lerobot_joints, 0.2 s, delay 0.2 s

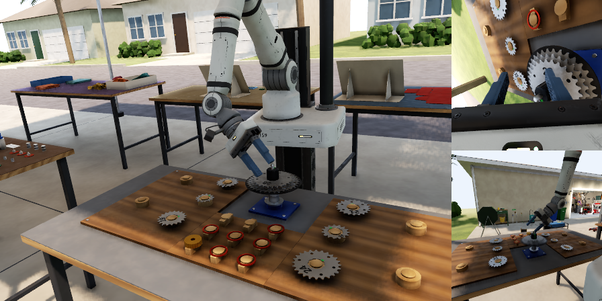R joints 10 35 124 83 46 -61, 543 76 143, 28 68 -68, -27 -63 -73, 57. Torso joints 578. Base. Camera 1446 383 514, -86 -40 -32, -39 92 -9
{"j1.pos": 10.1, "j2.pos": 34.5, "j3.pos": 124.4, "j4.pos": 82.5, "j5.pos": 46.2, "j6.pos": -60.8, "grip.pos": 52, "t1.pos": 577.5, "forward.pos": 0.0, "left.pos": 0.0, "turn_left.pos": 0.0}

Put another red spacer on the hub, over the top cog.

{"j1.pos": -0.1, "j2.pos": 36.1, "j3.pos": 112.0, "j4.pos": 53.8, "j5.pos": 34.5, "j6.pos": -27.5, "grip.pos": 52, "t1.pos": 577.5, "forward.pos": -0.2, "left.pos": 0.0, "turn_left.pos": 0.0}
